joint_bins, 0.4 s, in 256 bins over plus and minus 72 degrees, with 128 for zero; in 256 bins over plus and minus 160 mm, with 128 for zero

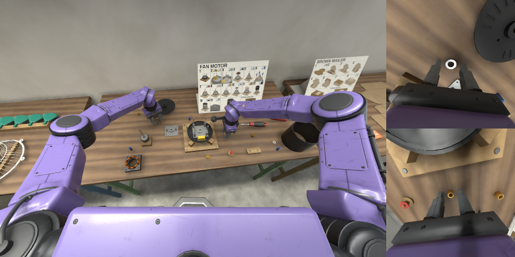R joints 99 28 43 85 89 58 -64, 528 -192 25, -1 -1 -100, 99 11 -1, 33. L joints 77 29 78 57 66 82 41, 615 230 32, 0 0 -100, 56 -83 0, 46. Torso joints 832. Base. Head 0 57. Camera 120 0 714, 54 0 -84, 0 -100 0

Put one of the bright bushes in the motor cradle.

127 128 128 127 128 128 128 90 128 128 128 128 128 128 128 125 128 128 128 128 128 128
